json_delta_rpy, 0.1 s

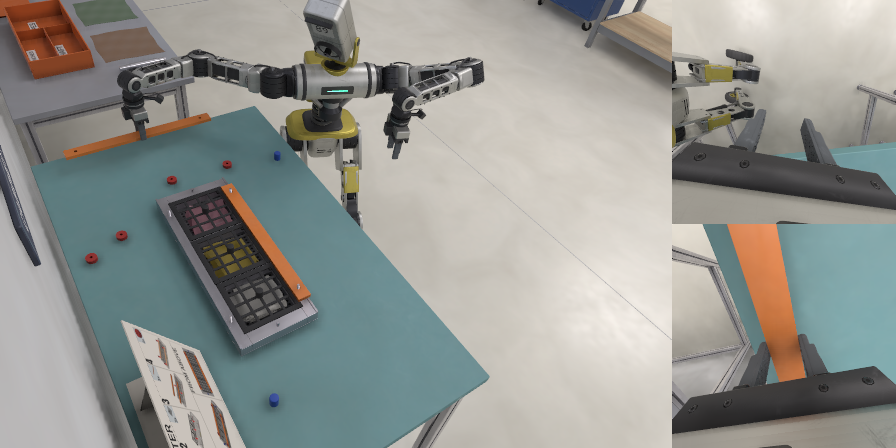R 64 -698 67, 0 0 -100, 93 37 0, 40. L 329 163 143, 0 0 -100, 100 1 0, 50. Base. Camera 1661 -424 1267, -65 21 -73, 20 98 9

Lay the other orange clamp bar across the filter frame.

{"right": {"position": {"x": 0.2, "y": -0.2, "z": 11.3}, "grip": 0.18}}
